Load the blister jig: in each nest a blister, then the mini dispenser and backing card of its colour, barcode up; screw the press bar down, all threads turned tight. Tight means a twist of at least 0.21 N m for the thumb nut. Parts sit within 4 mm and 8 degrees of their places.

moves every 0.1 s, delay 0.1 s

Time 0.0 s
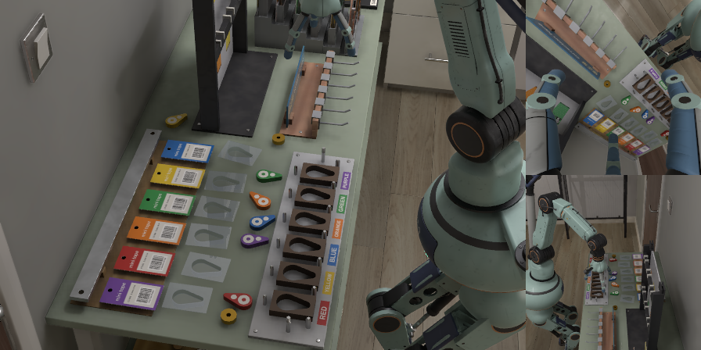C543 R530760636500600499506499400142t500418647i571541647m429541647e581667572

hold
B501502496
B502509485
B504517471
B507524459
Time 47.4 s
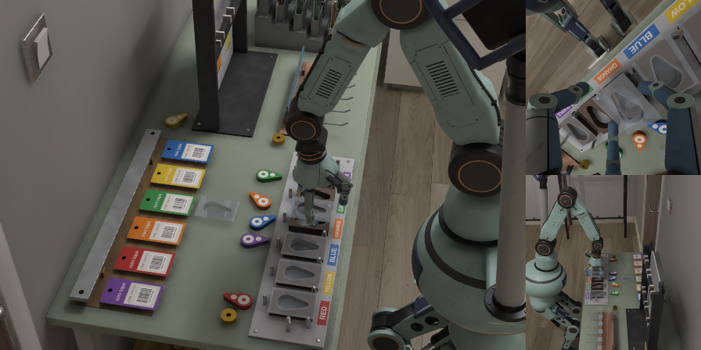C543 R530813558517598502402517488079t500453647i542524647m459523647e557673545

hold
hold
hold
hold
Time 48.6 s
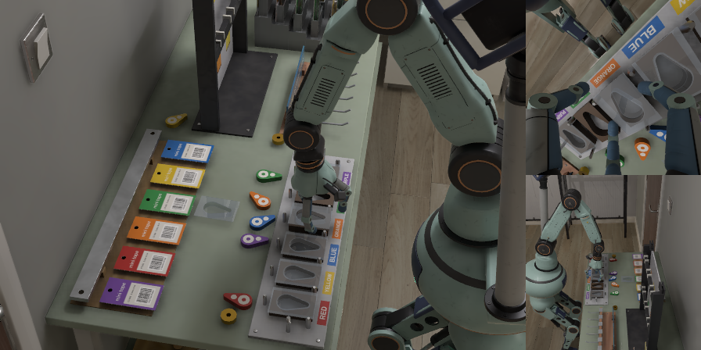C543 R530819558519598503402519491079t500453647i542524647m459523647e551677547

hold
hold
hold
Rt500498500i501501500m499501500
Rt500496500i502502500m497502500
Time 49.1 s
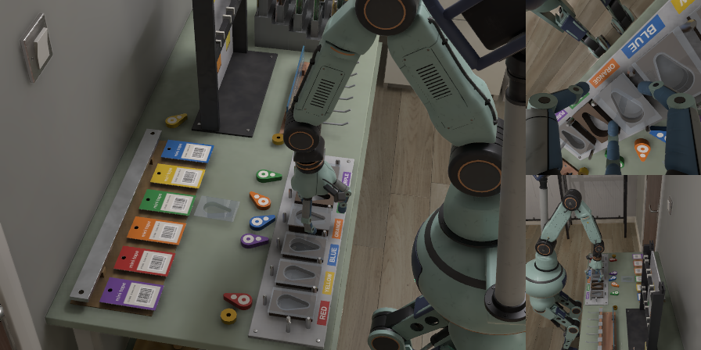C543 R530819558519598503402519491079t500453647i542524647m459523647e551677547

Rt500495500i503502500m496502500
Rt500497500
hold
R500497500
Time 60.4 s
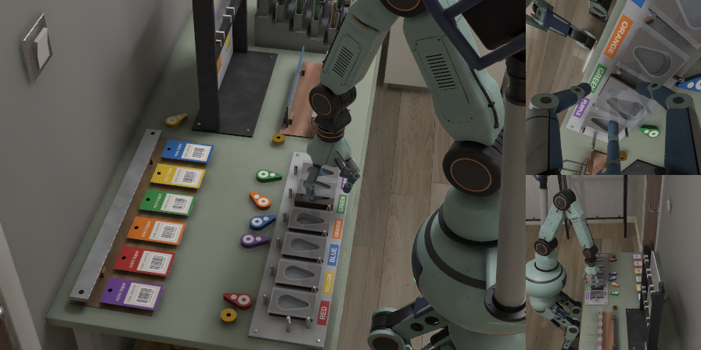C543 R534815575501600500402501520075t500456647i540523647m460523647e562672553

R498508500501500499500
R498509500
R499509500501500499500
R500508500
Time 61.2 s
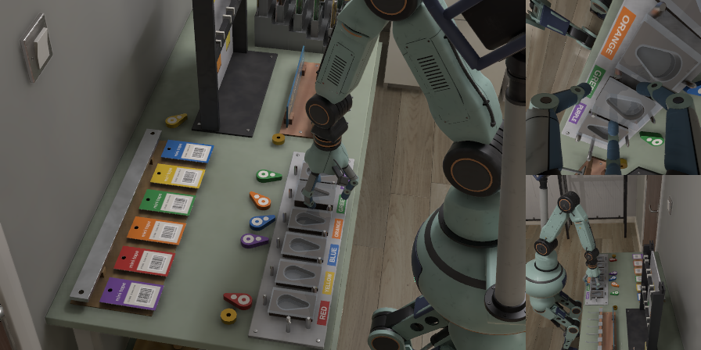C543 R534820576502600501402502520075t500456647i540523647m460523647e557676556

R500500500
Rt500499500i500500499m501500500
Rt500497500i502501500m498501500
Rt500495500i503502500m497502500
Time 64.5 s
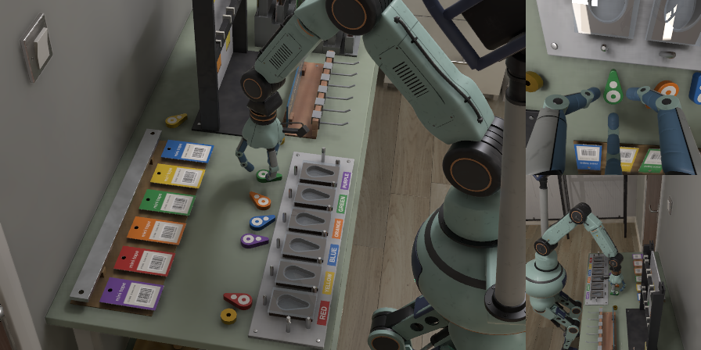C543 R499821598501600500442500419044t500470647i526515646m474515647e543690566

R500505500
R499510500
R499511500500500501500
R500510500
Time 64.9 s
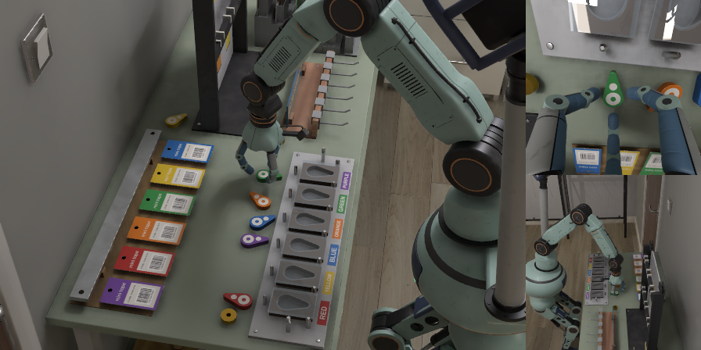C543 R499824598501600500442500419044t500470647i526515646m474515647e542691567

R501506500
R500502500
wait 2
Rt500505500i495497500m505497500
Ri491495500m509495500
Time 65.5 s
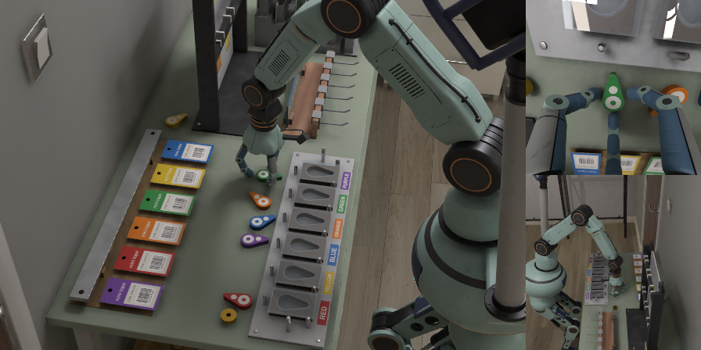C543 R499826598500600500442500419044t500470647i526515646m474515647e541693568

Rt500506500m504497500
Rt500505500i496498500m505497500
Rt500503499i498499499m503498499
Ri497498498m504498498
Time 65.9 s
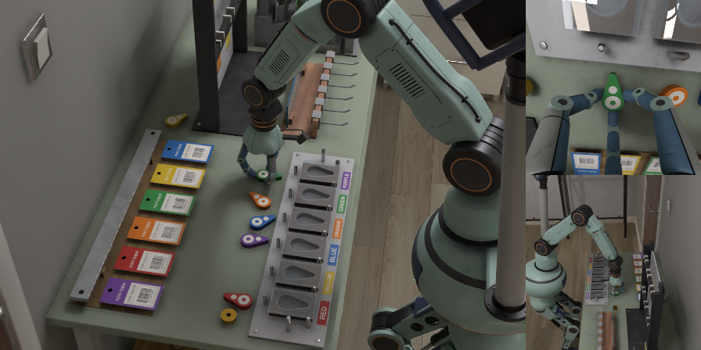C543 R499826598500600500442500419033t500475647i521512647m479512647e541692568

R500499500
R500494500
R501487499
R506478496500501500500
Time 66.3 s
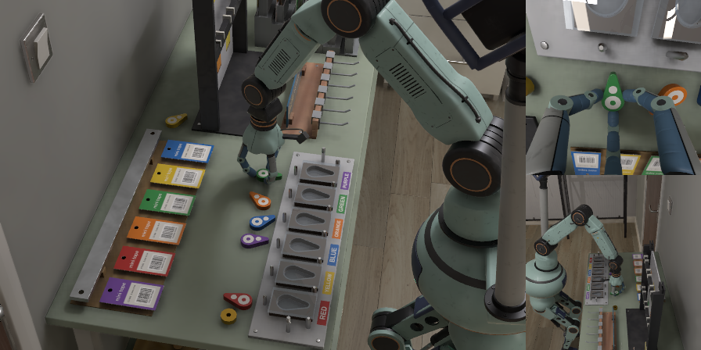C543 R499825598500600500442500419032t500475647i521512647m480512647e541692567

R513472490500502499500
R524476481500503499500
R535485473500504500500
R540493469500504500500
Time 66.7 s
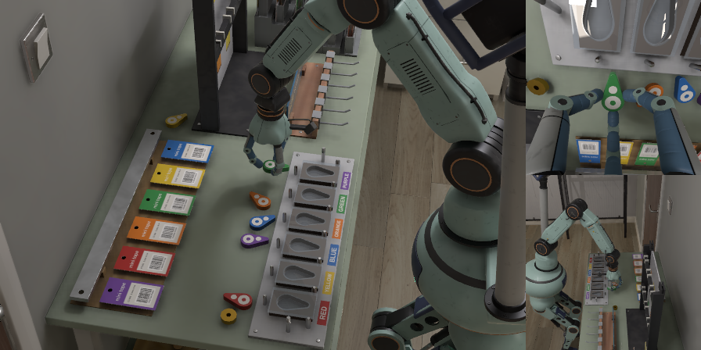C543 R507814592500600500439500421032t500475647i521512647m480512646e551680560

R540498468499504499500
R534502473499503499500
R526505480500502499500
R516507488
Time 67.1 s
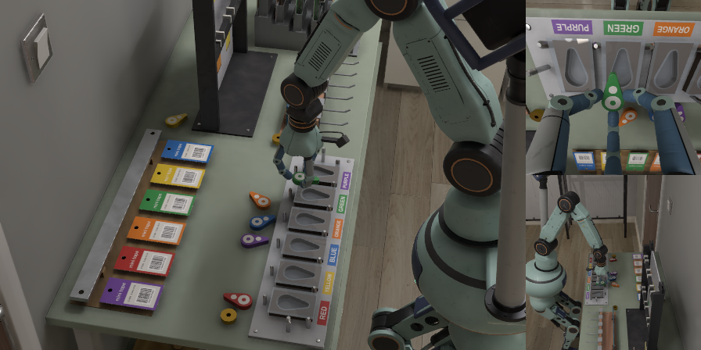C543 R521813581500600500435500424032t500475647i521512647m480512646e557675555

R507507495
R501505499
R500502500499501500500
hold
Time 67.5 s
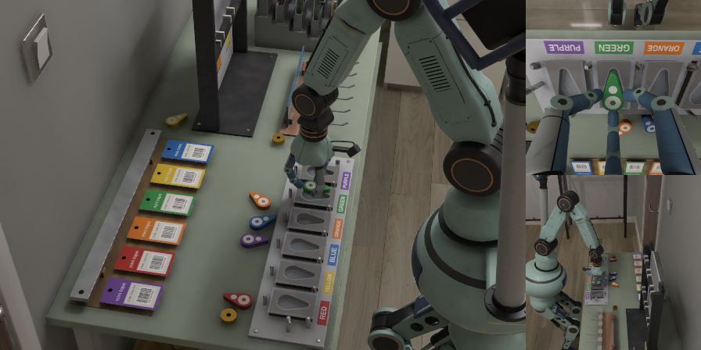C543 R526816577501600500434501425032t500475647i521512647m480512646e557675555

R500500500500500500500
hold
hold
R500504500
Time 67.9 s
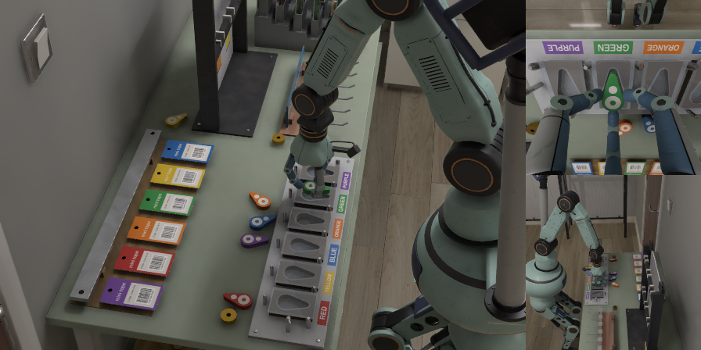C543 R525816577501600500434500425032t500475647i521512647m480512646e557675555

R500507500500499499500
R499508500
R499508499
hold
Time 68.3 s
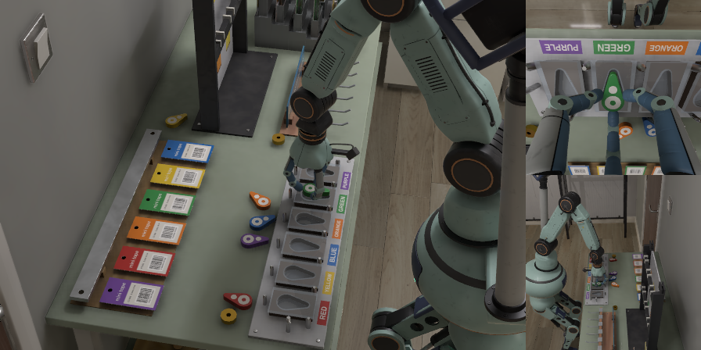C543 R525819577501600500435501424032t500475647i521512647m480512646e555677556

Ri498498499m503499499
hold
hold
Rt500501500i498499500m501499500
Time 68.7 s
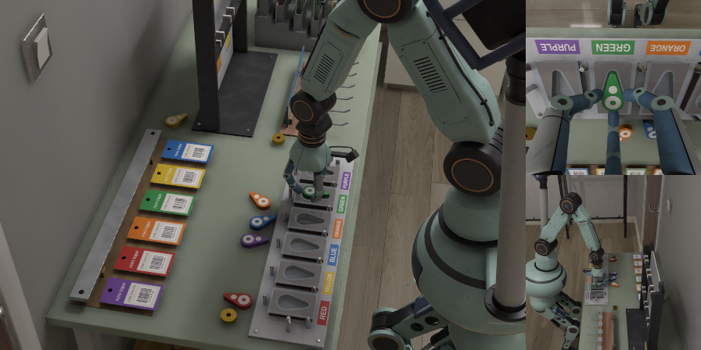C543 R525820577501600500434501424033t500475647i521512647m480512646e554677556

Rt500499500i499500500m500499500
Rt500498500i502501500m498501500
Rt500496500i504502500m496502500
Rt500495500i505503500m495503500
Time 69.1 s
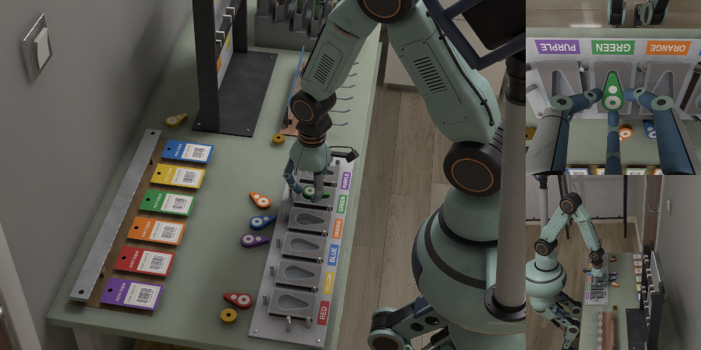C543 R525820577501600500434501424036t500473647i522512647m479512647e554677556

Rt500497500
hold
hold
R500497500
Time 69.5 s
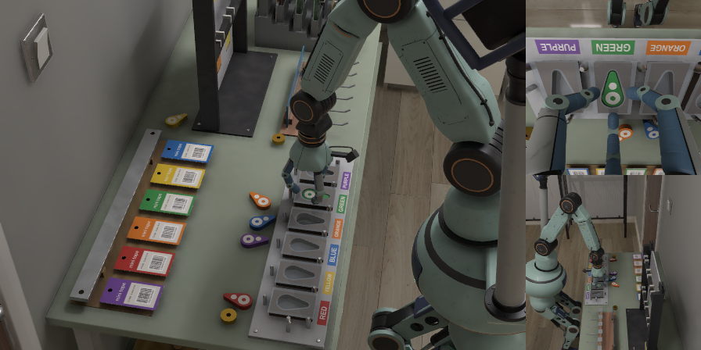C543 R525820577501600500434501424045t500469647i526515647m474515647e554677556

R499492500
R490489500500497500500
R475491498500491500500
R461495497500484500500
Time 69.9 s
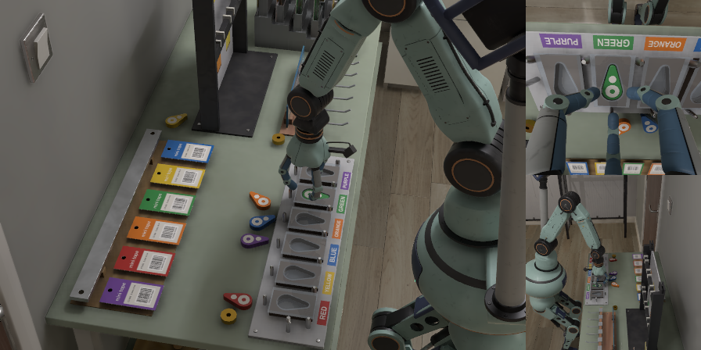C543 R522816577501600500437501422045t500469647i527515647m474515647e555676555

R452499497500478501500
R453505497500476501500
R464511497500480501500
R477513498500488501500
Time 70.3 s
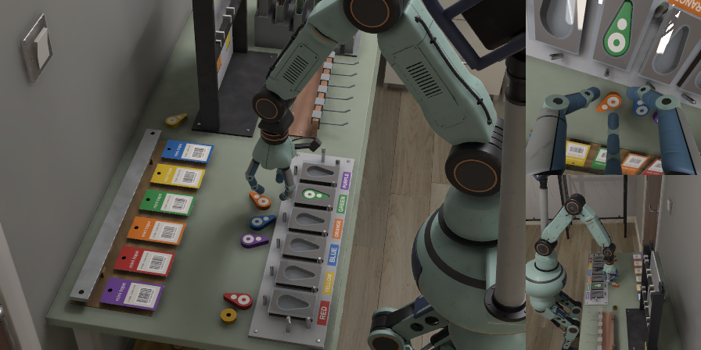C543 R503817576501600500465501407045t500469647i527515647m474515647e548681554

R490511499500495500500
R497508500
R500503500500500501500
hold
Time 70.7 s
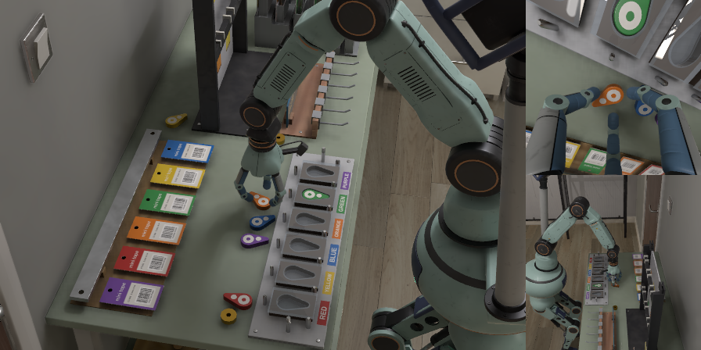C543 R499821575501600500472500404045t500469647i527515647m474515647e542686555

hold
hold
hold
R499506500
R499511500499501500500
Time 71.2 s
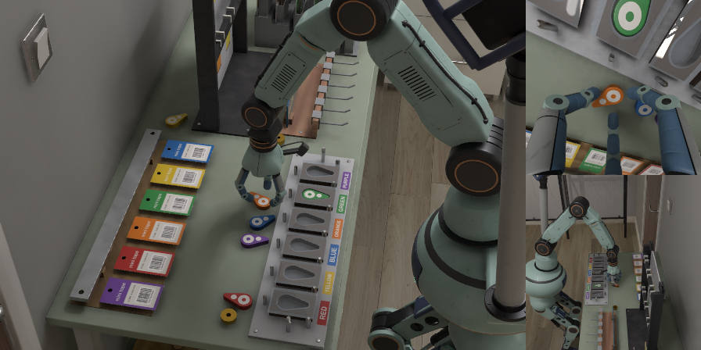C543 R499821575500600500472500404045t500469647i527515647m474515647e543685555

R499512500
R500510500
hold
hold
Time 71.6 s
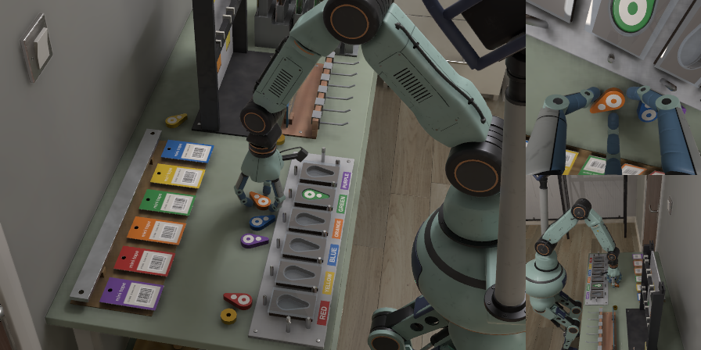C543 R499826575500600499471499404045t500469647i527515647m474515647e540688557

R500500500
hold
Rt500506500i495497500m505497500
hold
Rt500506500i495497500m505497500
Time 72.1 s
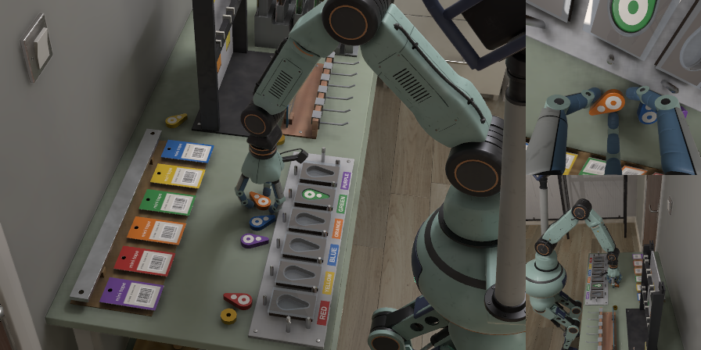C543 R499826575500600499471499404040t500473647i525514647m476514647e539689557

Rt500506500i495497500m505497500
Rt500502499i498499499m502499499
Rt500503498i496498498m504498498
R500499500
R500495500
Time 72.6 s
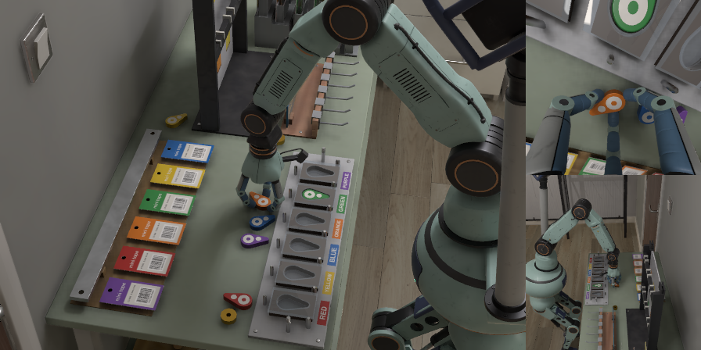C543 R499826575500600499471499404033t500476647i522512647m479512647e539689557

R500489499500501500500m503498499
R502481498500508500500
R505476496500517500500
R508480494500530499500
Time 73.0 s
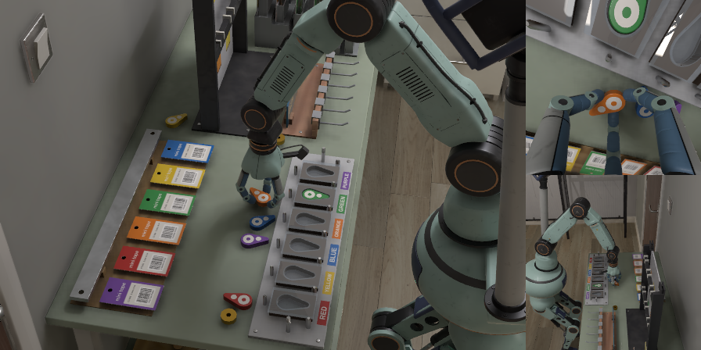C543 R499822575500600499466499406033t500476646i521512647m479512647e542686555

R511486493500541499500
R512490491500546500500
R513493490500547500500
R514496490500547500500
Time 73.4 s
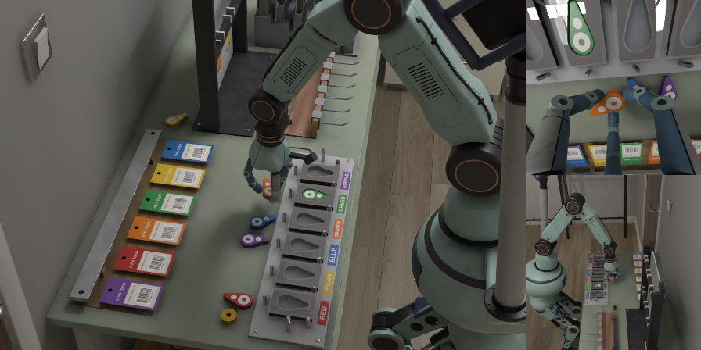C543 R503815572500600500422500438033t500476646i521512647m479512647e549680552

R514497490500547500500
R514499490499547499500
R514499489499547499500
R514500489500547500500
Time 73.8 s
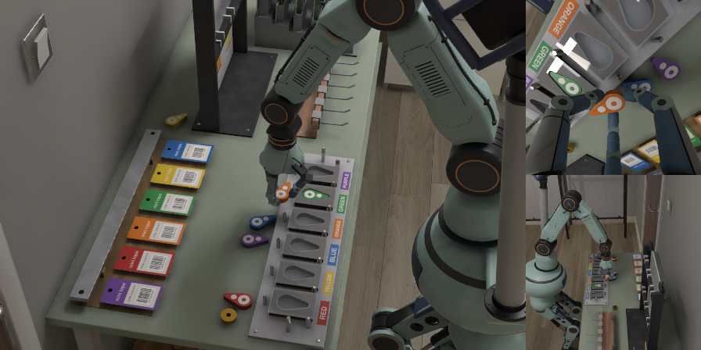C543 R510813567500600500400501503033t500476646i521512647m479512647e553677550

R514500490500547500500
R515501490500547500500
R515501489500547500500
R515502489500542500500
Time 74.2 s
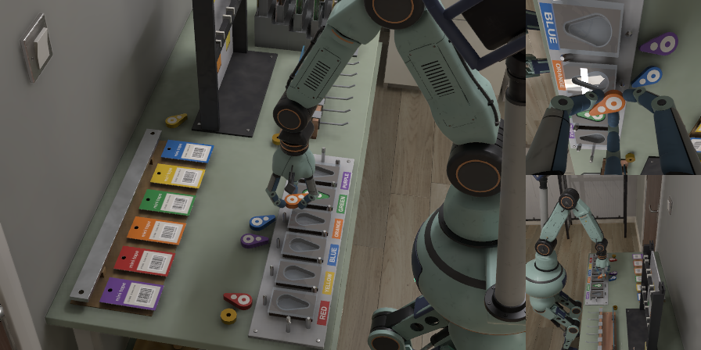C543 R516813563500600500426500567033t500476646i521512647m479512647e556674548

R514504489500534500500
R510506492500521500500
R505507497
hold
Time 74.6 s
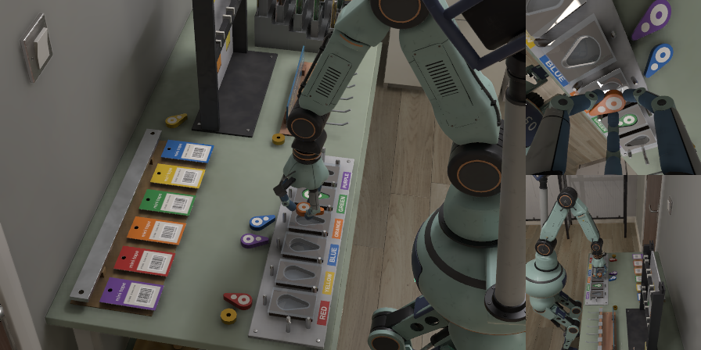C543 R521815558500600500467500594033t500476646i521512647m479512647e557673546

R500501500499500500500
hold
hold
hold
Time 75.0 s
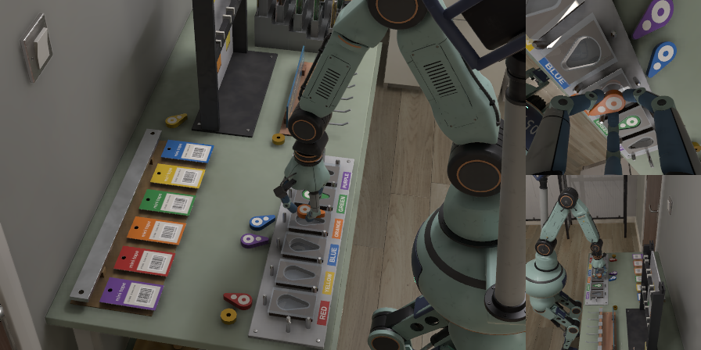C543 R522816558500600499468501595033t500476646i521512647m479512647e556674546

R499504499501499500500
R499508498501498501500
R499509498501499502500
R500508499
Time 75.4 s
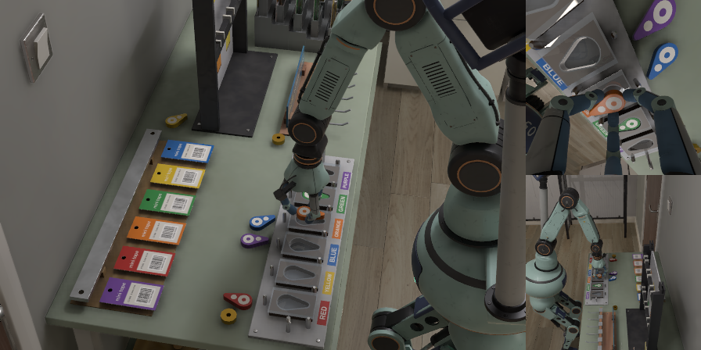C543 R521818558499600500466499594033t500476646i521512647m479512647e554675547

R500505499
hold
hold
hold
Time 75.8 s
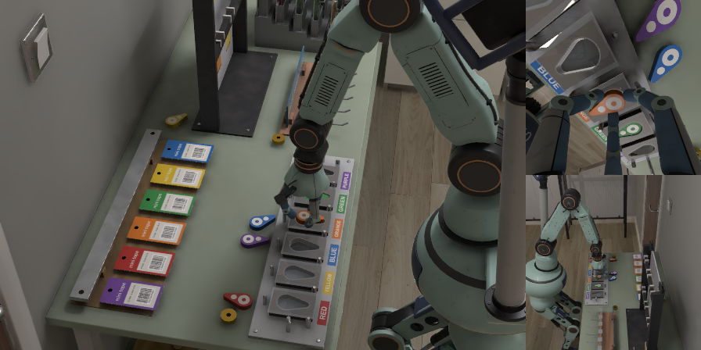C543 R521820558498600501466499594033t500476646i521512647m479512647e553676547

Rt500501500i498499499m502499499
Ri499500500m501500500
Rt500498500i501501500m499501500
Rt500496500i503502500m497502500
Rt500494500i505503500m495503500
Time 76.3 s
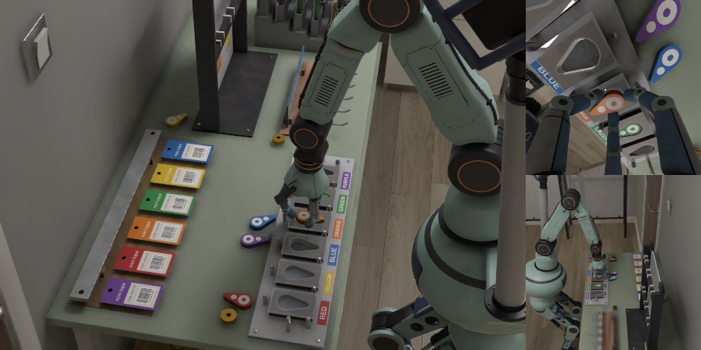C543 R521820558498600501466499594034t500475647i522513647m478513647e553676547

Ri504502500m495503500
Rm497502500
Rm498501500
R500498500
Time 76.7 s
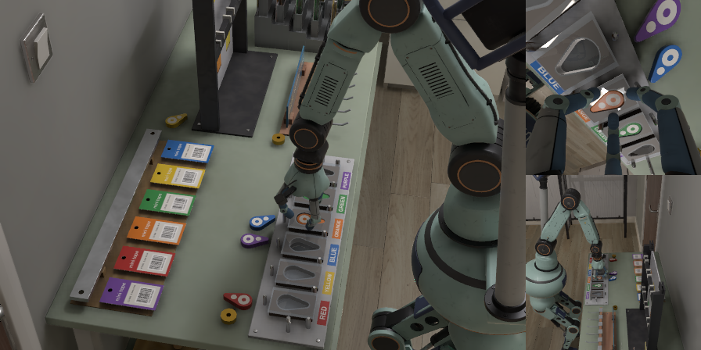C543 R521820558498600501466499594045t500470647i526515647m473515647e553676547

R499493500
R494490501500497500500m501500500
R480490502500490499500
R466493502500482499500
